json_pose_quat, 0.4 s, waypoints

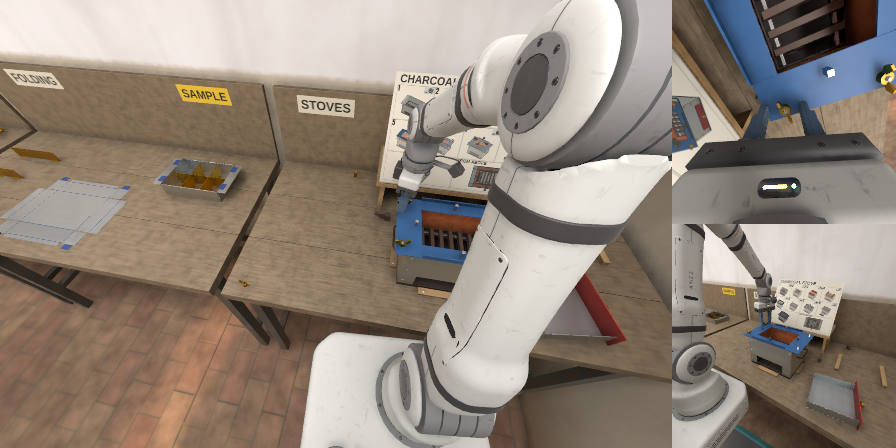R 488 19 174, -1 0 -100, -94 34 1, 44. Base. Camera -1 158 674, 62 6 -78, 10 -100 0
{"arm": {"position": [0.488, 0.019, 0.174], "rotation": [0.001, 0.574, -0.819, -0.003], "gripper": 0.044}, "base": [0.000, 0.000, 0.000]}

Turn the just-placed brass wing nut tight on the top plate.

{"arm": {"position": [0.489, 0.020, 0.174], "rotation": [0.001, 0.573, -0.819, -0.003], "gripper": 0.004}}
